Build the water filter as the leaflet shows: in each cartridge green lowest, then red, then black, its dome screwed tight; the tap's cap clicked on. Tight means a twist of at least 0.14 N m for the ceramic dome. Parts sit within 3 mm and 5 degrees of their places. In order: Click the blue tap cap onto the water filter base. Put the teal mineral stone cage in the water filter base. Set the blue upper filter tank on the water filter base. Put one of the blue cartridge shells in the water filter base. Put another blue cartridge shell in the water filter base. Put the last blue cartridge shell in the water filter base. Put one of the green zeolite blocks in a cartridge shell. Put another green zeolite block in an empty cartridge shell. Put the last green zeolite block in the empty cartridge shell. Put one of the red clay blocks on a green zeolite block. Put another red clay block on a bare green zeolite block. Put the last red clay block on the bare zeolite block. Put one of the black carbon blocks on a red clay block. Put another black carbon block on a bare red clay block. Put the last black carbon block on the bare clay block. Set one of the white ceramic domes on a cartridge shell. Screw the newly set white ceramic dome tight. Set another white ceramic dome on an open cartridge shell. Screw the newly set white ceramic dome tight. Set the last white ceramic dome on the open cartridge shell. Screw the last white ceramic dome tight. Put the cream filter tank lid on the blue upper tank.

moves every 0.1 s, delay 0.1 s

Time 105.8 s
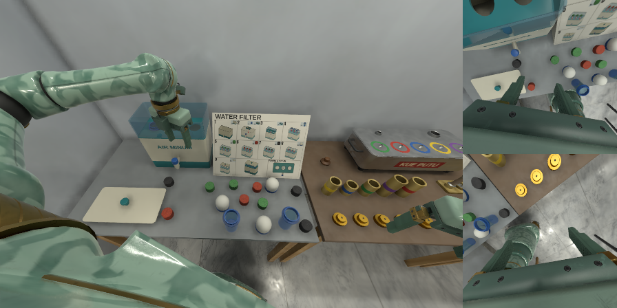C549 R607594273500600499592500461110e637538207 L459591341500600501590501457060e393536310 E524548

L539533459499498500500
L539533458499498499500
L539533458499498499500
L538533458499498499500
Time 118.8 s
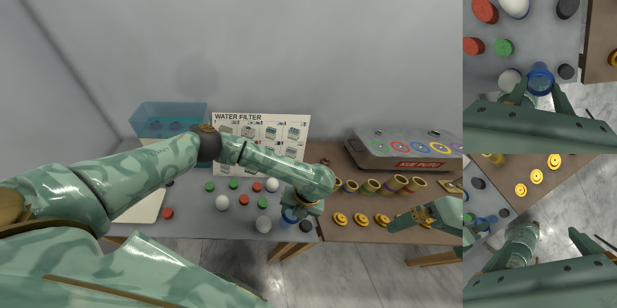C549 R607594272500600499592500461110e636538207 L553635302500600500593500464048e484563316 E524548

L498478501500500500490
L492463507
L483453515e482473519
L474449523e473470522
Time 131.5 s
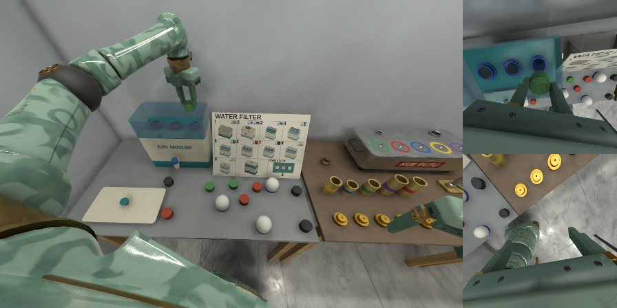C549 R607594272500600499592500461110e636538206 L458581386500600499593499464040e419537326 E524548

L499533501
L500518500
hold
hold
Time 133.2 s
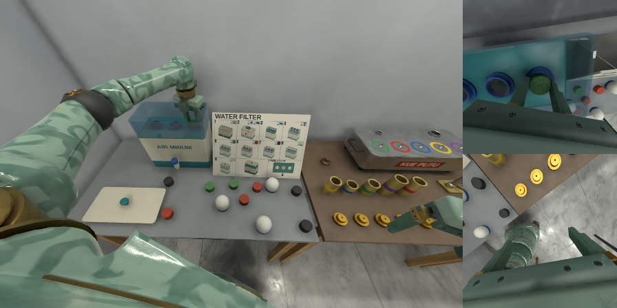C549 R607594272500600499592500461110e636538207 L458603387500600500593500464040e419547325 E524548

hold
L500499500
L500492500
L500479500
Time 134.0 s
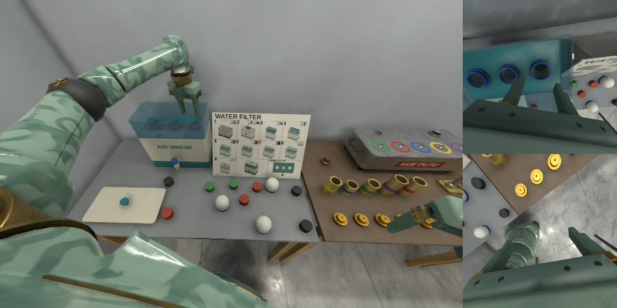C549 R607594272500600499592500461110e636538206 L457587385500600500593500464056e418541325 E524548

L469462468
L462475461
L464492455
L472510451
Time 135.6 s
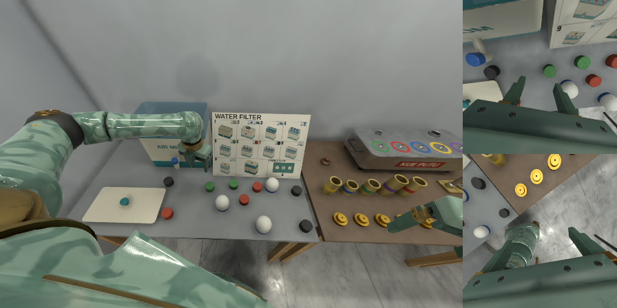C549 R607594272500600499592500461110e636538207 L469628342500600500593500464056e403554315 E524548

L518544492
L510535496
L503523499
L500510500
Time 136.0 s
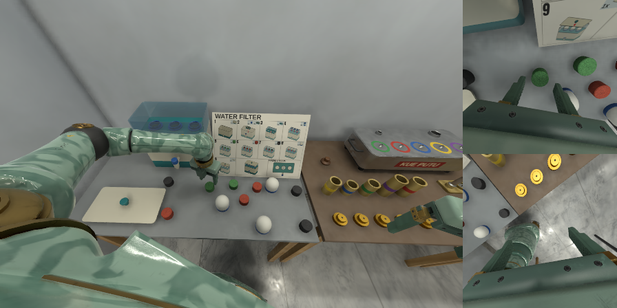C549 R607594272500600499592500461110e636538207 L475645340500600500593500464056e411564317 E524548

hold
hold
L499508497
L499515495
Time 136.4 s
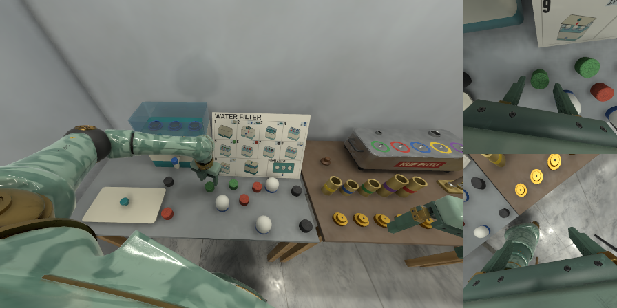C549 R607594272500600499592500461110e636538207 L475646340500600500593500464056e412566316 E524548

L499518496
L499515499
L500509499
hold
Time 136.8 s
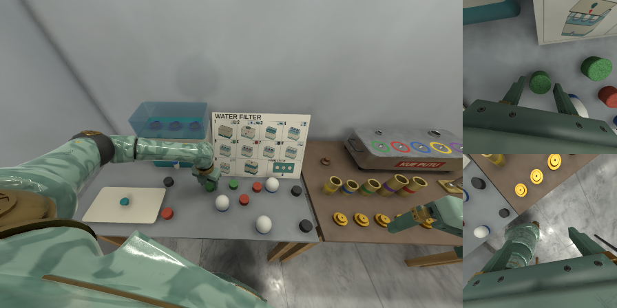C549 R607594272500600499592500461110e636538207 L475653338500600500593500464056e413569315 E524548

hold
hold
L500500500500500500460
L500500500500500500460
L500500500500500500460
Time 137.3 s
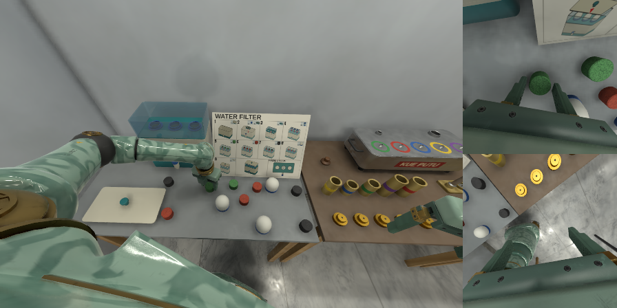C549 R607594272500600499592500461110e636538207 L475654338500600500593500464041e413569315 E524548

L500499500500500500490
L499492500500500500490
L497478502500500500490
L493462505
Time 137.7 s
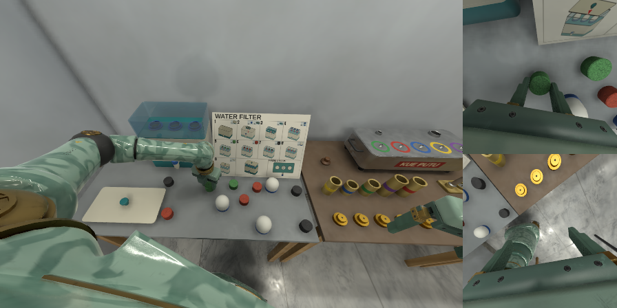C549 R607594272500600499592500461110e636538206 L475652338500600500593500464040e413569315 E524548

L489449508
L486441510
L485437512
L484437512
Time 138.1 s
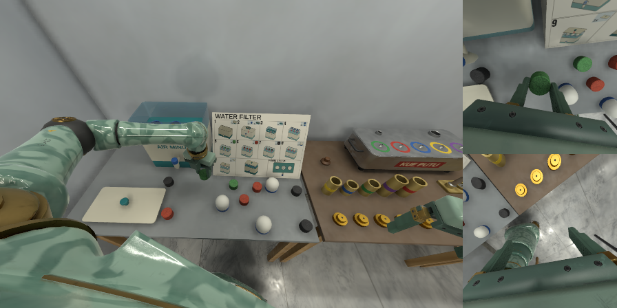C549 R607594272500600499592500461110e636538207 L470630342500600501593500464040e406559316 E524548

L484436513
L483437512
L483436513
L483437513
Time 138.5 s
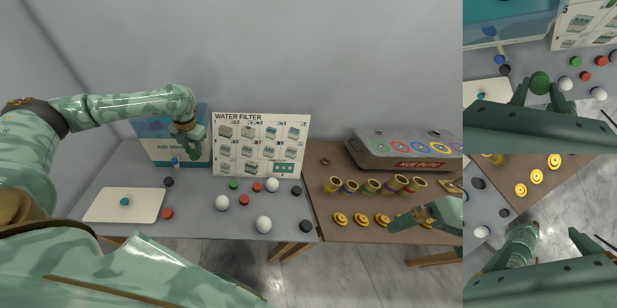C549 R607594272500600499592500461110e636538207 L464604347500600500593500464040e400547314 E524548

L482437515
L477442519
L469448525
L461460531
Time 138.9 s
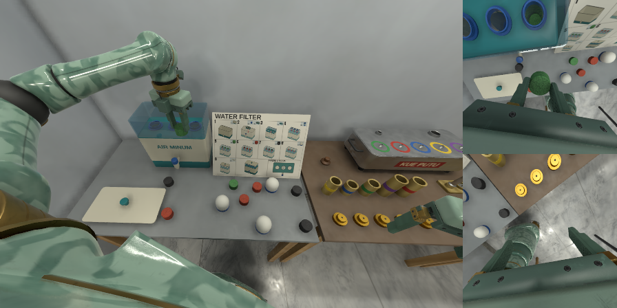C549 R607594272500600499592500461110e636538207 L455579354500600500593500464040e397537313 E524548

L455475537
L452491540
L451505541
L451516541
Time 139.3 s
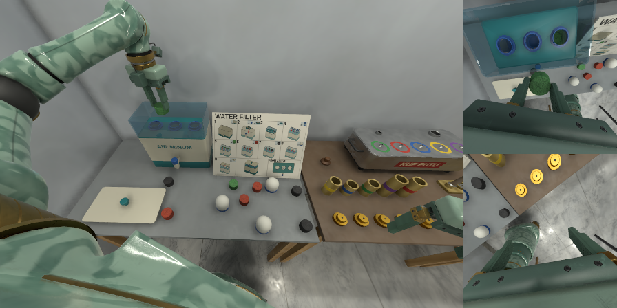C549 R607594272500600499592500461110e636538207 L436571369501600499593499464040e396534312 E524548

L452524540
L458533535
L468541527
L479543517
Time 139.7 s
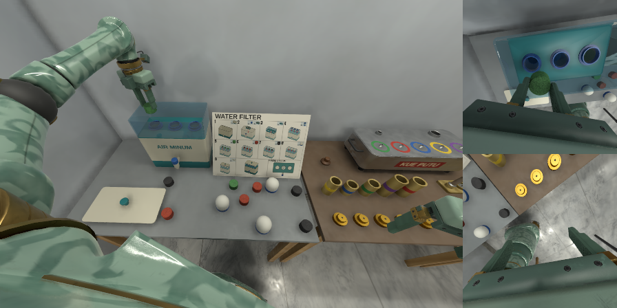C549 R607593272500600499592500461110e637538206 L418582384501600499593499464040e400538315 E524548

L490537508
L497526502
L500512500
hold
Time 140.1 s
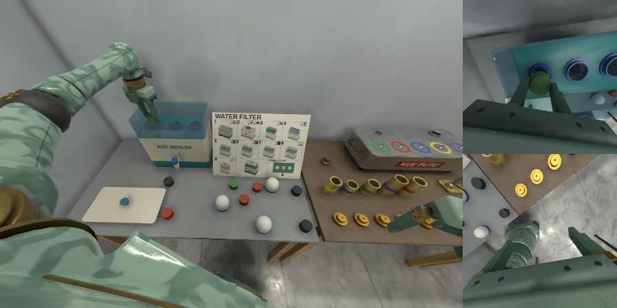C549 R607593272500600499592500461110e637538206 L414595387500600499593500464040e402543316 E524548

hold
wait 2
L501504499
L501508499501500500500
L501510499
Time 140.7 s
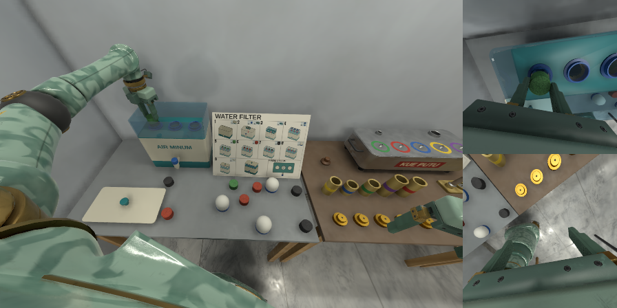C549 R607594272500600499592500461110e637538207 L414596387500600500593500464040e401544316 E524548

L500511499
L500511499
L500511500e500500500
L500506500
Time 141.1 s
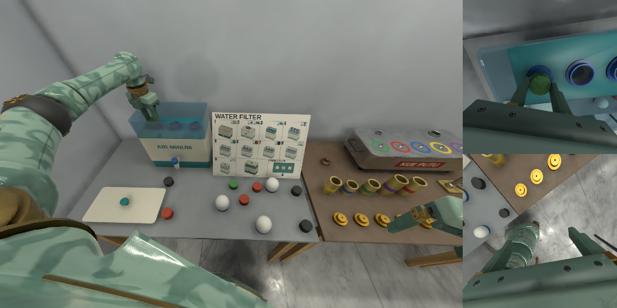C549 R607594272500600499592500461110e637538207 L414601387500600500593500464040e401546315 E524548

hold
hold
hold
hold
L500500500500500500517
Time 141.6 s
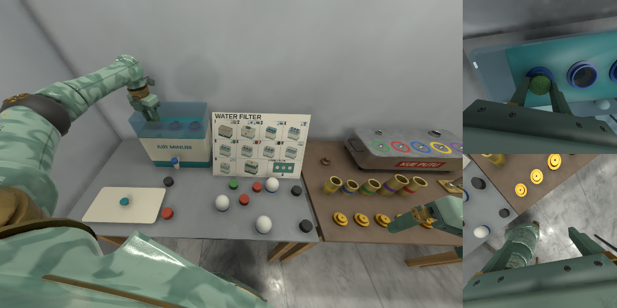C549 R607593272500600499592500461110e637538206 L414603387500600501593500464040e401545315 E524548

L500499499
hold
hold
L500492500
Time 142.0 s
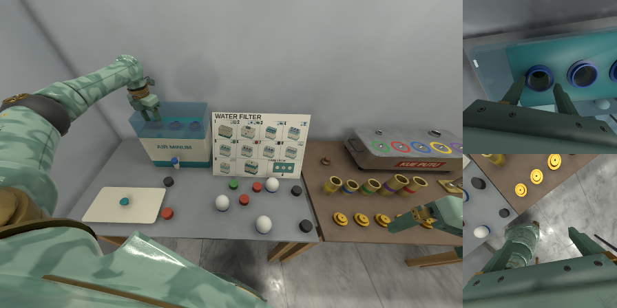C549 R607593272500600499592500461110e636538207 L414602387500600501593500464057e401545315 E524548

L500478500
L506465496
L516456490
L528456484
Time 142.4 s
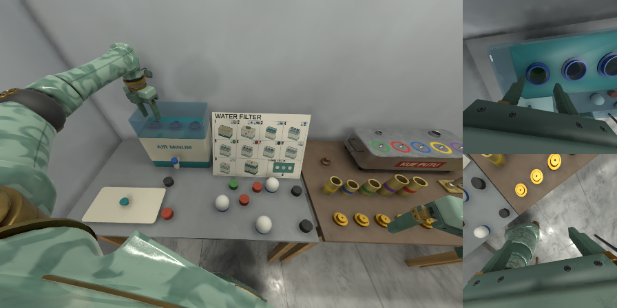C549 R607593272500600499592500461110e637538206 L416592386500600501593500464057e400542315 E524548

L540463478
L549472473499500500500
L553480471
L556485470
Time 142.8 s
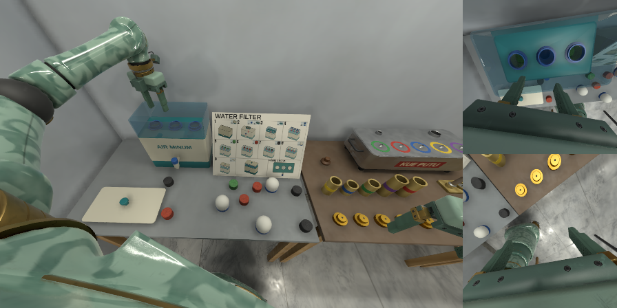C549 R607593272500600499592500461110e637538207 L433578377500600501593501464057e399537314 E524548

L557489470
L556494470
L556501469
L554513470
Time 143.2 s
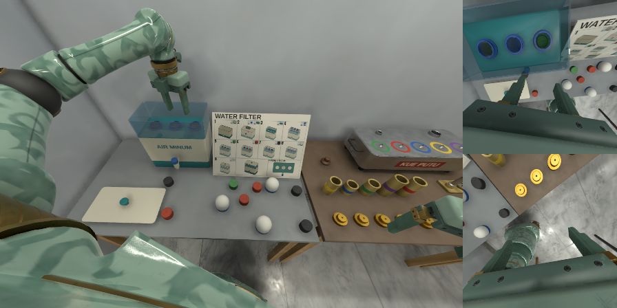C549 R607593272500600499592500461110e636538207 L456574366500600501593501464057e403534317 E524548

L552525472
L546537476
L538546479
L531552483499500499500
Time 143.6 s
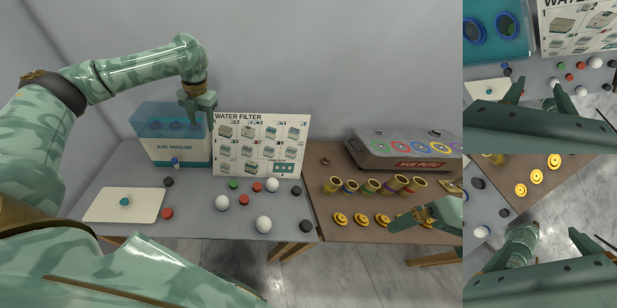C549 R607593272500600499592500461110e636538207 L477586356499600501593501464057e411537322 E524548

L527555485
L525558487
L525559487
L524558487
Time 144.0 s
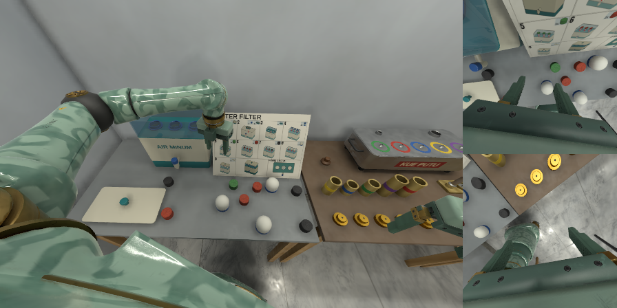C549 R607593272500600499592500461110e636538207 L488609350500600500593500464057e419548325 E524548

L524558487
L523556488
L521555489
L517547491
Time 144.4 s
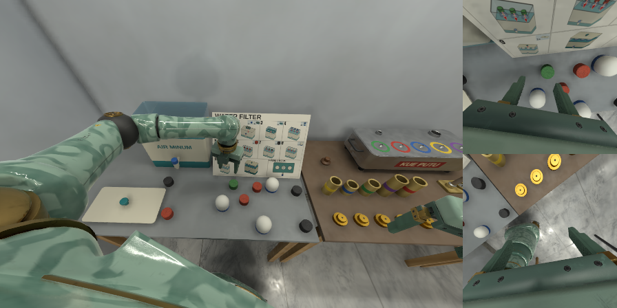C549 R607593272500600499592500461110e636538206 L498633345500600500593500464057e429561325 E524548

L512536493
L507523496
L502511498
hold
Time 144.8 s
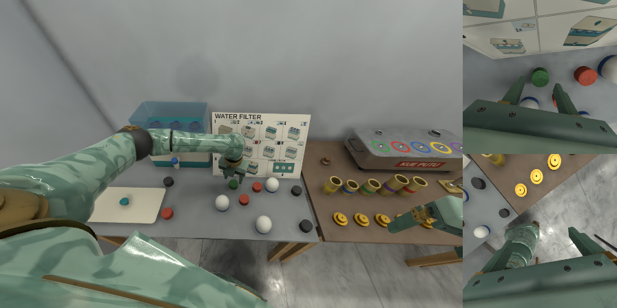C549 R607593272500600499592500461110e636538207 L502646342500600500593500464057e436570323 E524548

hold
hold
L500508499
L500516499
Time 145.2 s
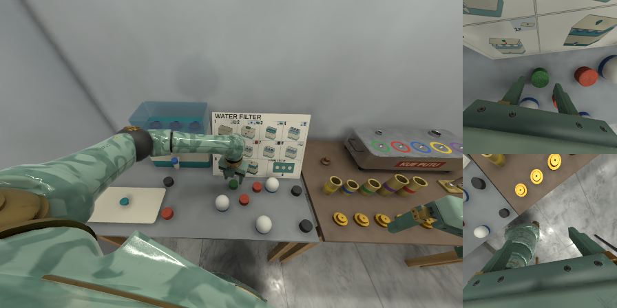C549 R607593272500600499592500461110e636538207 L502646342500600500593500464057e436570322 E524548

L500518499
L499515500
L500509499
hold
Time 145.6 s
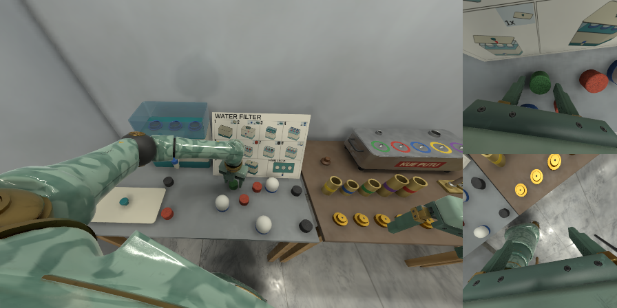C549 R607593272500600499592500461110e636538206 L502653342500600500593500464057e437574321 E524548

hold
hold
L499500499500500500460
L499500499500500500460
L500500500500500500460
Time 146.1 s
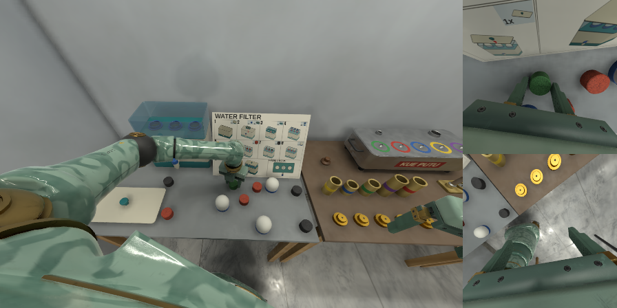C549 R607593272500600499592500461110e636538207 L502654342500600500593500464041e437574321 E524548

L500499500500500500490
L499492501500500500490
L497478502500500500490
L493461505
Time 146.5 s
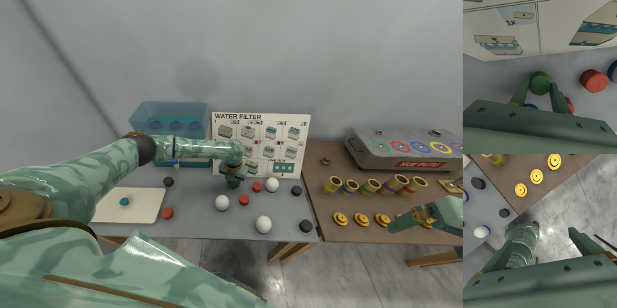C549 R607593272500600499592500461110e636538206 L502652342500600500593500464040e437574321 E524548

L489448507
L485441509
L483438511
L483437511
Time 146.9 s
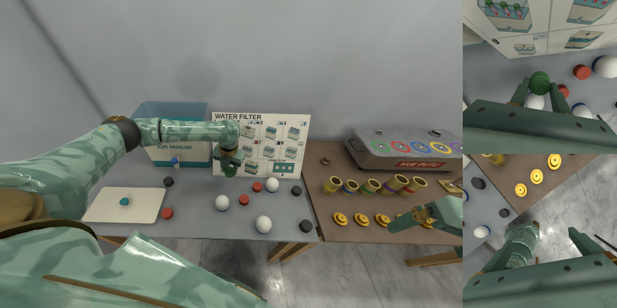C549 R607593272500600499592500461110e636538206 L497630345501600501593500464040e430564324 E524548

L482435512
L482435512
L482435512
L482437512
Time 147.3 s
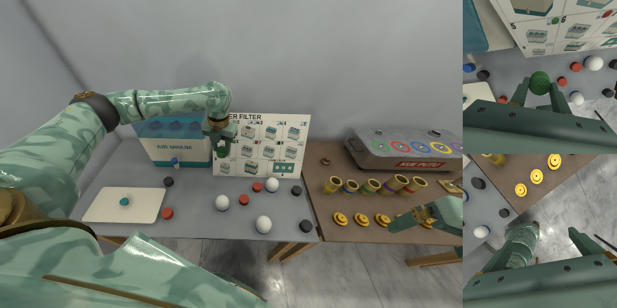C549 R607593272500600499592500461110e636538207 L490604350501600500593500464040e422549326 E524548

L480438513
L474441517
L467447523
L459460529
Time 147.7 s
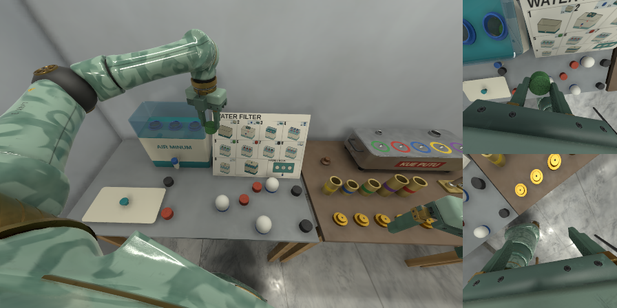C549 R607593272500600499592500461110e636538207 L480579357501600500593500464040e417535325 E524548

L451476534
L448492536
L447504537
L447515537
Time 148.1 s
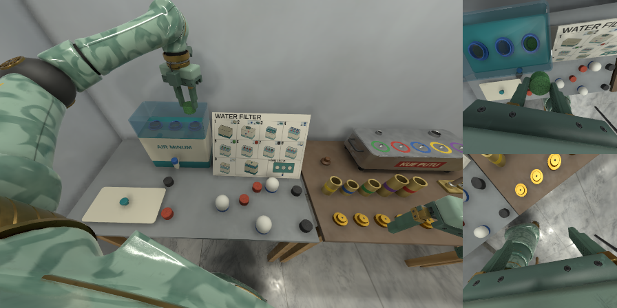C549 R607593272500600499592500461110e637538206 L460571370501600499593499464040e410531321 E524548

L449524536
L456532531
L465541525
L477543516
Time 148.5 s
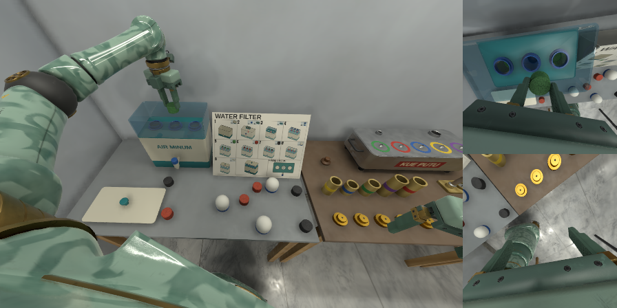C549 R607593272500600499592500461110e637538206 L440581383501600499593499464040e408536320 E524548

L490538508
L498526502
hold
L500502499501500500500
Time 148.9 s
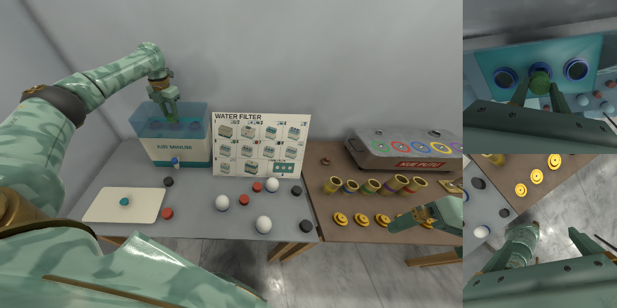C549 R607593272500600499592500461110e636538206 L436595386500600499593500464040e408543320 E524548

hold
hold
L501505500
L502510501
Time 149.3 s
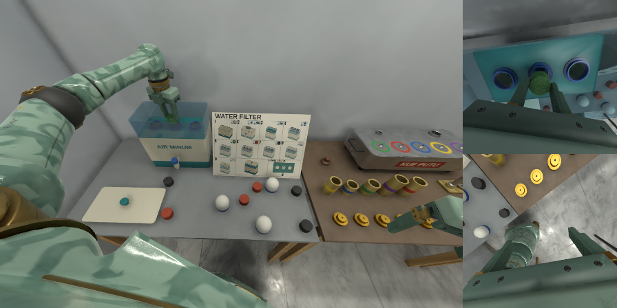C549 R607593272500600499592500461110e637538206 L436595386500600500593500464040e407543320 E524548

L501512501
L500512500
L500512499
L500511500
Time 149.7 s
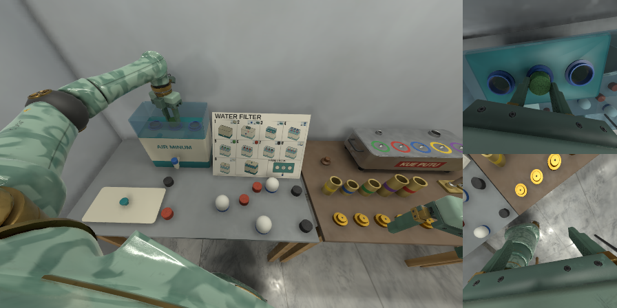C549 R607593272500600499592500461110e636538206 L436601387500600500593500464040e408545320 E524548

L500507500
hold
hold
hold
hold
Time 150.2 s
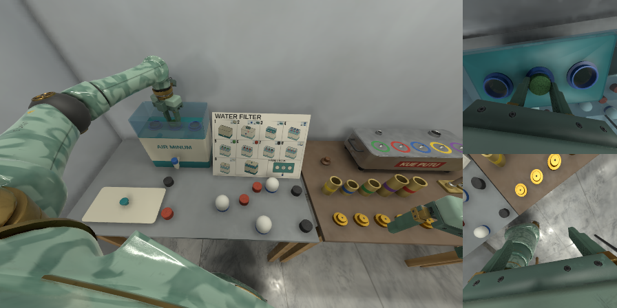C549 R607593272500600499592500461110e636538206 L436603387500600500593500464040e408547320 E524548

hold
L499500499
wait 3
L500500499500500500517
hold
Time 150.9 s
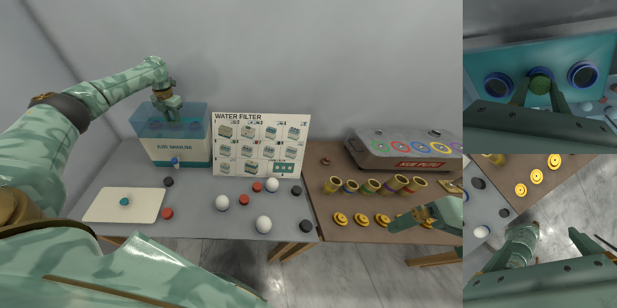C549 R607593272500600499592500461110e636538207 L436603387500600500593500464041e408547320 E524548

L500499500
hold
L500491500
L500479499500501500500
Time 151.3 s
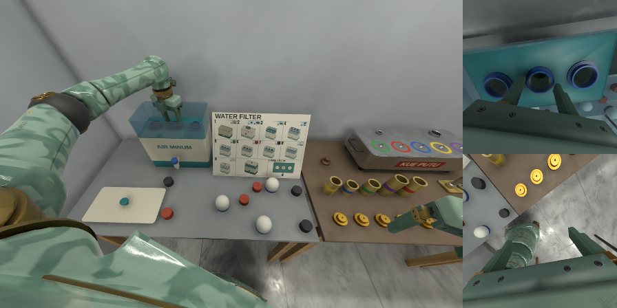C549 R607593272500600499592500461110e636538206 L436603387500600500593500464057e408547320 E524548

L507465497500502499500
L520457494500504500500
L535459490500505500500
L549469487500506500500
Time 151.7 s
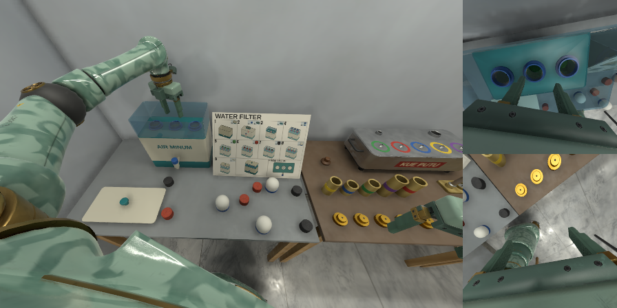C549 R607593272500600499592500461110e637538207 L442588385500600501592500460057e409542321 E524548

L556480486500506500500
L560488485500506500500
L561493484499506500500
L562494483499507500500
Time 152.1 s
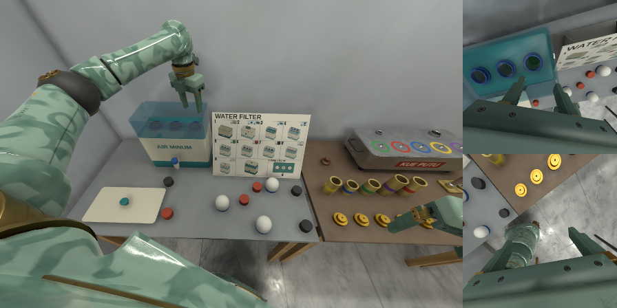C549 R607593272500600499592500461110e637538206 L465581380500600501588500453057e417538325 E524548

L561498483500507500500
L561503482500507500500
L558511479500507499500
L554520476500507499500
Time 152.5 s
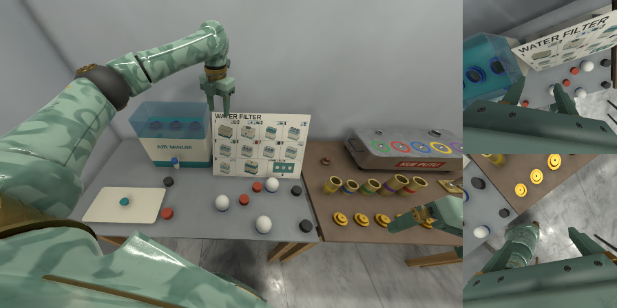C549 R607593272500600499592500461110e636538207 L491581374500600500583500444057e432536329 E524548

L547531474500507500500
L540539473500507500500
L532546472500507499500
L525550473500507499500
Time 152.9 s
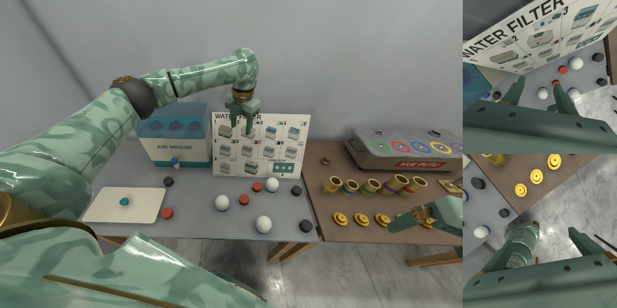C549 R607593272500600499592500461110e636538207 L508592364499600500578501437057e445542331 E524548

L521552473500507499500
L520553473500507500500
L520553473500506500500
L520554473500506500500
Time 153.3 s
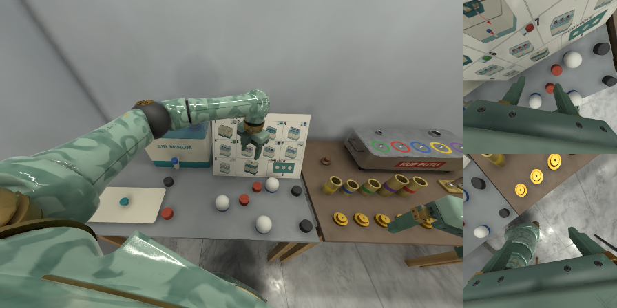C549 R607593272500600499592500461110e636538207 L520617352499600500570500429057e451555328 E524548

L519552474500506499500
L517550476500505499500
L514543480500504499500
L510533486
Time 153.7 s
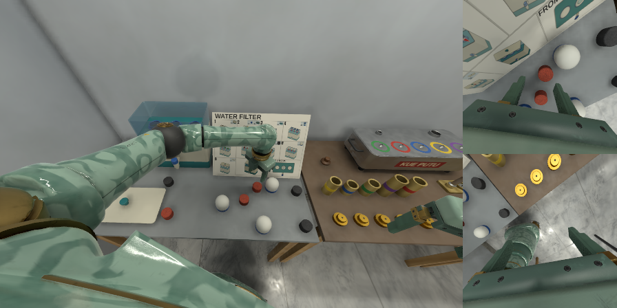C549 R607593272500600499592500461110e636538206 L528639342500600499564500423057e458568323 E524548

L505521492501501500500
L501509497
hold
hold
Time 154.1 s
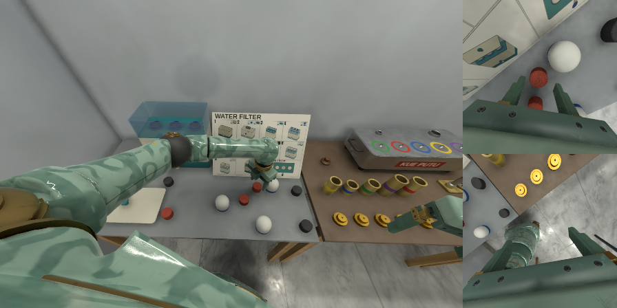C549 R607593272500600499592500461110e636538207 L530646339500600500563500422057e462573320 E524548

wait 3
L500499500
hold
hold
L499508500
L498516501
L498519501
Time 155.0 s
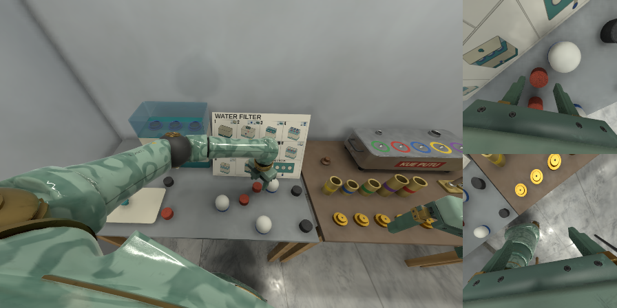C549 R607593272500600499592500461110e636538207 L530647339500600500563500422057e462574320 E524548

L499515500
L500508499
hold
hold
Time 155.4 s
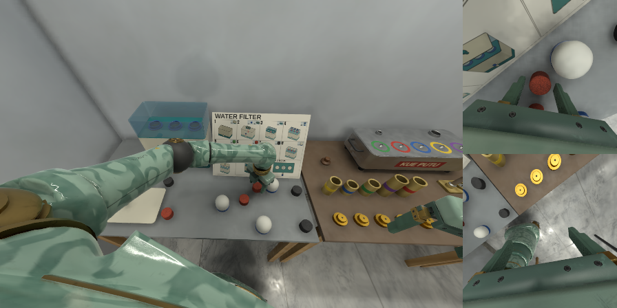C549 R607593272500600499592500461110e636538206 L529653339500600500563500422057e463577318 E524548

L500500500500500500460
L500500500500500500460
L500499500500500500460
L500499500500500500490
